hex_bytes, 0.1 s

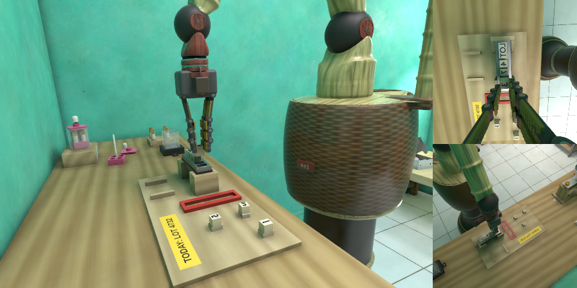R -49 164 629, 0 100 0, 92 0 38, 18. Camera 295, -1 26 97, 100 4 0

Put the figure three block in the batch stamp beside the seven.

7FD801817800800800FFF
